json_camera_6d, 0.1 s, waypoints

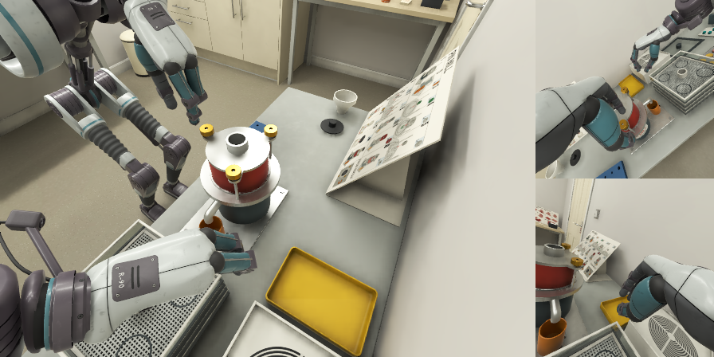R -65 122 364, 36 31 88, 89 -39 -23, 15, tips 21 40 153, 30 76 154, 6 75 154. L -161 -132 463, -1 64 77, -75 -51 42, 30, tips 21 -23 153, 22 -93 155, 9 -54 93. Base. Camera 540, 1 -63 -77
{"right": {"position": [-0.065, 0.122, 0.364], "rotation": [-0.274, -0.869, 0.411, 0.893, -0.389, -0.227], "gripper": 0.015, "thumb": [0.021, 0.040, 0.153], "index": [0.030, 0.076, 0.154], "middle": [0.006, 0.075, 0.154]}, "left": {"position": [-0.161, -0.132, 0.463], "rotation": [-0.661, 0.570, -0.488, -0.750, -0.512, 0.418], "gripper": 0.030, "thumb": [0.021, -0.023, 0.153], "index": [0.022, -0.093, 0.155], "middle": [0.009, -0.054, 0.093]}, "base": [0.000, 0.000, 0.000]}

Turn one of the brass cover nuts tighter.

{"right": {"position": [-0.064, 0.122, 0.363], "rotation": [-0.267, -0.871, 0.413, 0.897, -0.381, -0.223], "gripper": 0.015, "thumb": [0.021, 0.040, 0.152], "index": [0.030, 0.076, 0.154], "middle": [0.006, 0.076, 0.154]}, "left": {"position": [-0.116, -0.108, 0.415], "rotation": [-0.657, 0.573, -0.491, -0.754, -0.509, 0.415], "gripper": 0.030, "thumb": [0.021, -0.023, 0.153], "index": [0.022, -0.092, 0.154], "middle": [0.009, -0.054, 0.092]}, "base": [0.000, 0.000, 0.000]}
